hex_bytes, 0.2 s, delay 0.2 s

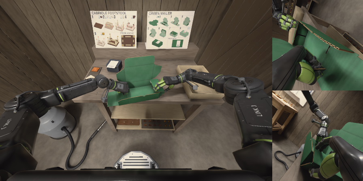R 171 486 425, -56 82 -9, -81 -57 -14, 57, tips 15 14 124, 23 86 125, 7 87 125, -10 40 64, -22 39 58. L -86 530 442, 1 90 44, -100 0 3, 0, tips 13 -33 124, 22 -43 123, 5 -46 122, -10 -44 55, -22 -42 51. Base. Head 0 49. Camera 1409, 0 75 66, 100 0 0

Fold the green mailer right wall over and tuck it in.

7FF82E80E8DC7EF7FF9108018207F88027E680080B7F27FF8007F37F67FA8007EF800800800800800800FFF800800800800800800800800800800800800800800800800800800800800
